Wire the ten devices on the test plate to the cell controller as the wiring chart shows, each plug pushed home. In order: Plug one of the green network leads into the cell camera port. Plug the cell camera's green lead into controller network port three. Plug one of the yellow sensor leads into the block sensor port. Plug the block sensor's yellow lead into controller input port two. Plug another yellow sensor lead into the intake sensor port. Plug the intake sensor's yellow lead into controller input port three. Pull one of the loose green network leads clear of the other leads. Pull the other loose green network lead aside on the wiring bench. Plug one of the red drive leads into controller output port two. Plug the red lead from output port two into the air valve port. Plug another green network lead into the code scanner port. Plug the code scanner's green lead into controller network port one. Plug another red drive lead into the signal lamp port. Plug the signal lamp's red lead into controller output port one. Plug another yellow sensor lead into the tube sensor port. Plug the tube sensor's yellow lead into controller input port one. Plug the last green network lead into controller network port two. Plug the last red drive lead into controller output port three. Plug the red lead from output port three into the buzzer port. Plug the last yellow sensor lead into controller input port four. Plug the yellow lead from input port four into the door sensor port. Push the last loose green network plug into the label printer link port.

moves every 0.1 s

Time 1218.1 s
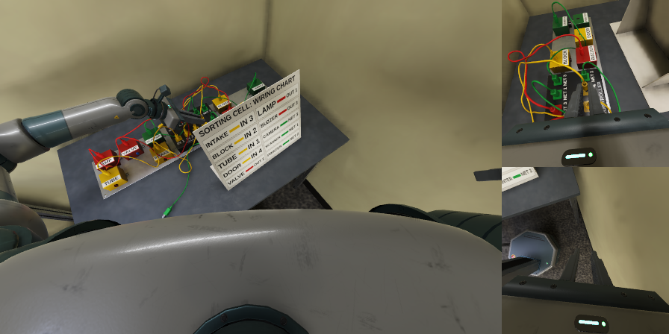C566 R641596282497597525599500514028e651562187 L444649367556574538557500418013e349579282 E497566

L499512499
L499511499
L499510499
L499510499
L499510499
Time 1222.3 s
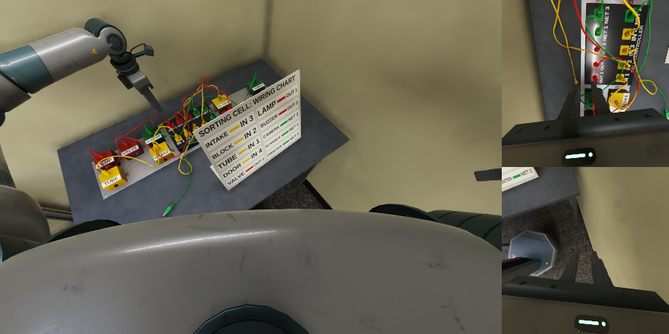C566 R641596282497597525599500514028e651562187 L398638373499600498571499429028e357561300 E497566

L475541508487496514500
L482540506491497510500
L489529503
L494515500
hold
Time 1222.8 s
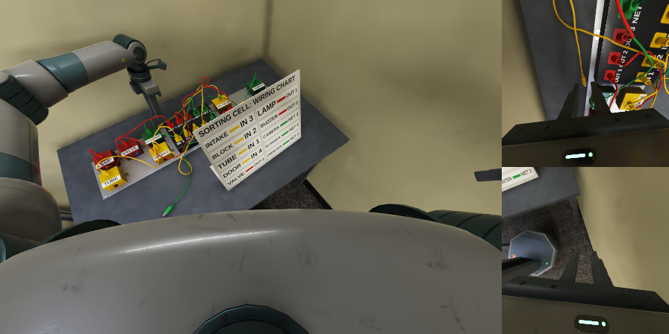C566 R641596282497597525599500514028e651562186 L391652375486598484574499432028e367567309 E497566

L499501499500500501500
hold
hold
hold
hold
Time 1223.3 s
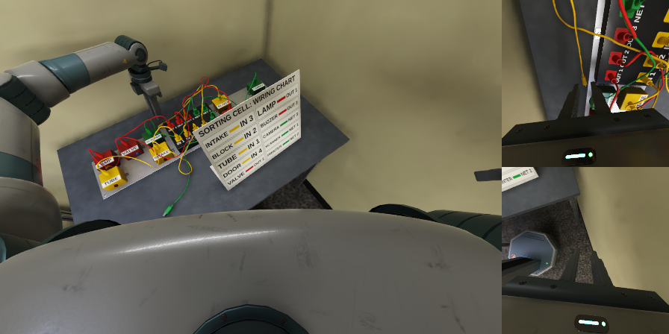C566 R641596282497597525599500514028e651562186 L391652375485598484574500432028e368567310 E497566

hold
L498503498498499503494
L496507498495499506500
L495511497491498509500
L494513497488498511500
L496513497486498512500
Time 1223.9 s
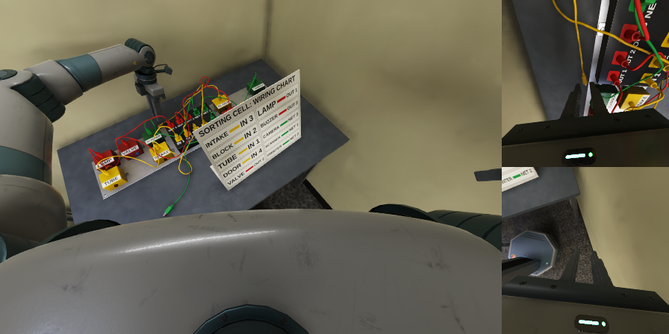C566 R641596282497597525599500514028e651562187 L389656375478594475575500434022e375569315 E497566

L496514497486498512500
L497513498487498512500
L498514498488498511500
L499514498492499508500
L500514498
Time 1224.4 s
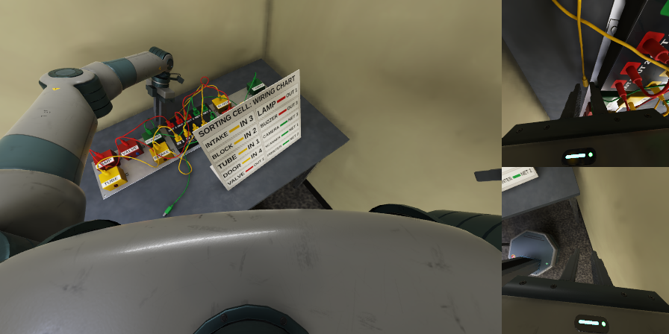C566 R641596282497597525599500514028e651562186 L388662374465583457577500436022e396576325 E497566

L499510498499500502500
hold
hold
hold
L499500499500500500478
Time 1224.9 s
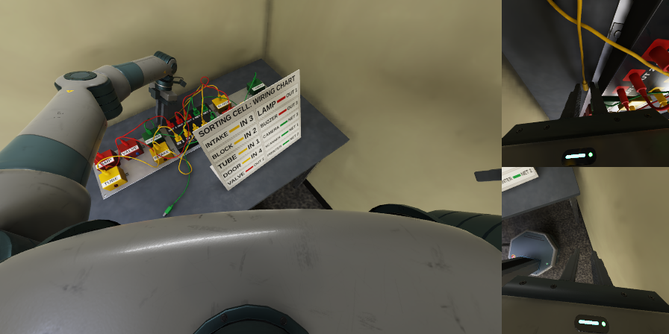C566 R641596282497597525599500514028e651562186 L388665374463582456577500436022e399578326 E497566

hold
hold
hold
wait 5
L498500499
hold
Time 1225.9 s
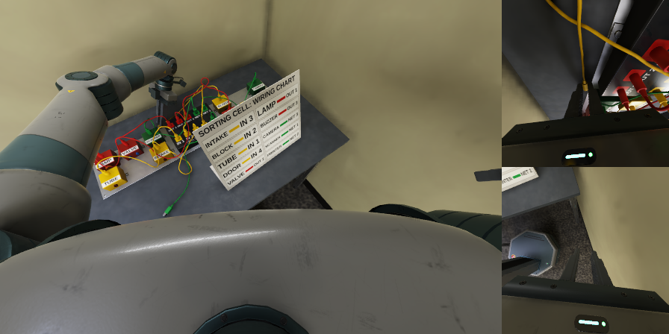C566 R641596282497597525599500514028e651562186 L388665374463582456577500436013e399578326 E497566

hold
hold
L501486499501500500500
L502471499502500499500
L505453500506500495500
L508443500509500491500
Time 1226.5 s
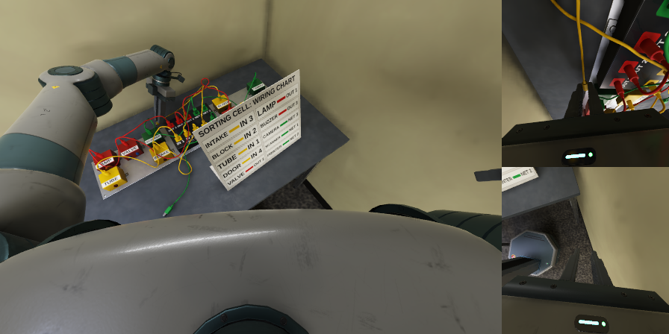C566 R641596282497597525599500514028e651562186 L389657374464584458577501436013e392572324 E497566

L515440502513500488500
L522441504515500486500
L532448506516500485500
L541455509517499484500
L549465511517499484500e481484488
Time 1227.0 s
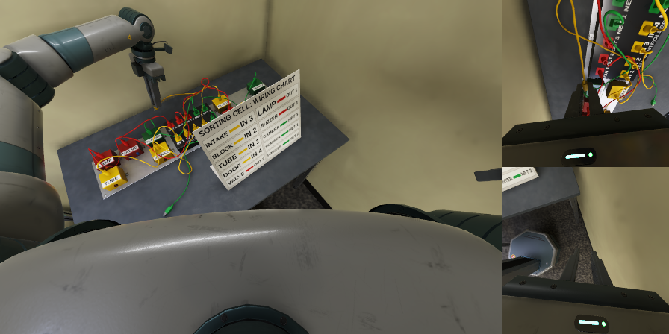C566 R641596282497597525599500514028e651562187 L399634377481596479576501436013e374559316 E497566

L554474513517500484500
L557483513517500484500
L559489513518500484500
L560494513518500484500
L561497514518500484500
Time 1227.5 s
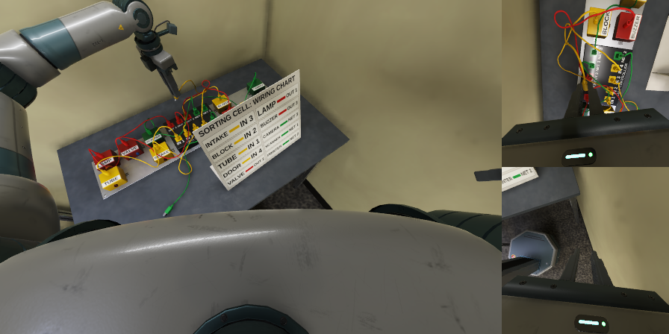C566 R641596282497597525599500514028e651562187 L424627383502600504577501436013e369558313 E497566

L561499514518501484500
L561499514518501484500
L561500514518501484500
L560499514518500484500
L560499514518500484500
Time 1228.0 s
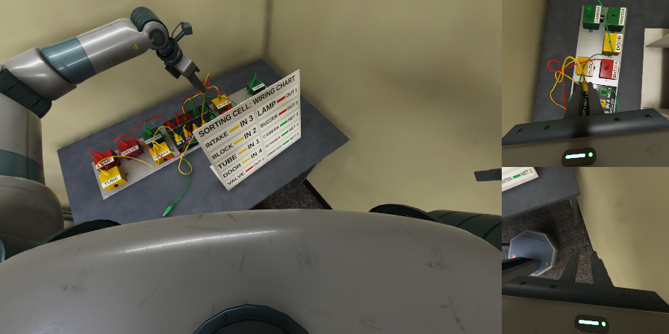C566 R641596282497597525599500514028e651562187 L450627389524592529577501436013e370566312 E497566

L561500514518500484500e510526501
L561501514518501484500
L560503514518501484500
L560507514519501484500
L559512513518500485500
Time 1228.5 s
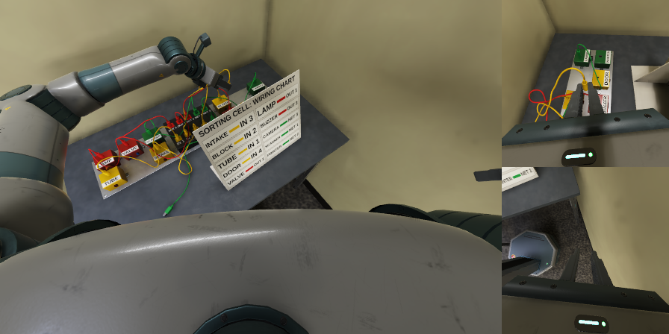C566 R641596282497597525599500514028e651562187 L475628396543575551576500435013e376579313 E497566

L555522512516500486500
L548532511514500489500e531553494
L533537507509500492500e526544493
L519535504e519532493
L507524501e511518495
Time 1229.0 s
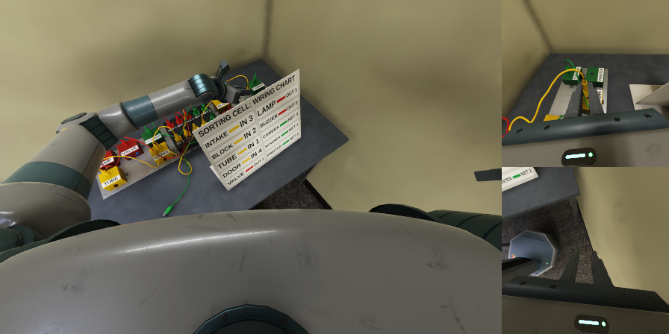C566 R640596282497597525599500514028e650562187 L494640400553558562576500435013e387598311 E497566

L501513499501500500500e505509497
L499504499e503503500
Le502501501
hold
hold
hold
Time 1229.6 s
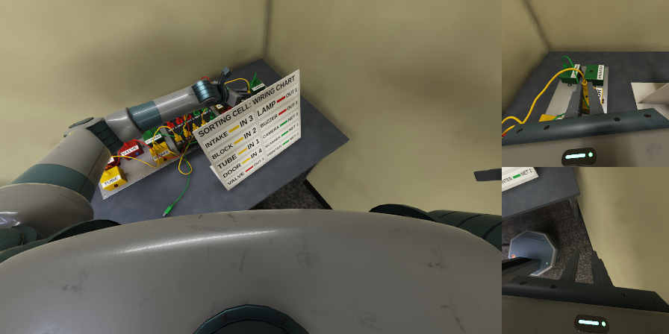C566 R641596282497597525599500514028e651562187 L494643401553557562576500435013e388600310 E497566

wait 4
L500502498
L500506497501500499500
L500511497
L500514498
L498512499
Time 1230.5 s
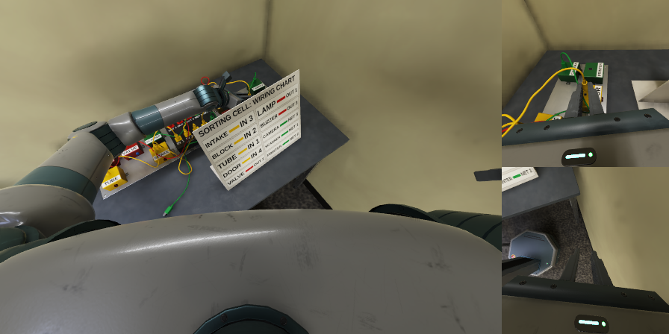C566 R641596282497597525599500514028e651562187 L495647400554556563576500435013e389603309 E497566

L496511500
L495507501
L495503501
hold
hold
